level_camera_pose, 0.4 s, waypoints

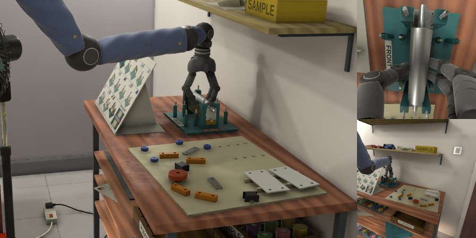R 105 608 2173, -1 100 2, 94 0 35, 34, tips 0 -24 176, 15 32 178, -15 32 178. Base. Camera 1464, 1 30 95, 100 -4 0
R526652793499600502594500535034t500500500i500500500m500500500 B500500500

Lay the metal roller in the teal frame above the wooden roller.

R526652793500600502594500535020t500499500i500499500m500499500
